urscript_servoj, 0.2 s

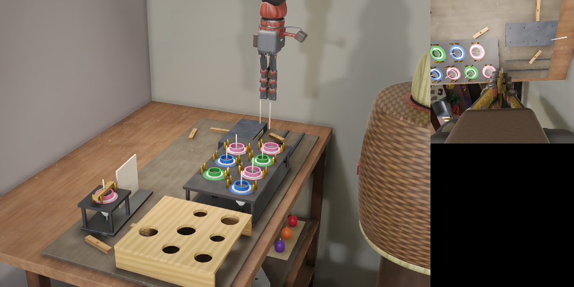R joints 19 7 42 100 0 30 -19, 482 -150 224, 1 0 -100, 0 -100 0, 1. Torso joints 419. Base. Camera 89 1158 687, 36 -84 -41, -92 -39 0
servoj([0.3233, 0.1241, 0.7322, 1.7517, -0.0006, 0.5231, -0.3250])
rq_move(254)
set_torso([0.419])
set_base([0.000, 0.000, 0.0000])

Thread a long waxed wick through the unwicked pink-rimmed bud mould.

servoj([0.3020, 0.0987, 0.7485, 1.7912, 0.0084, 0.5031, -0.3109])
rq_move(255)
set_base([0.000, 0.000, -0.0002])
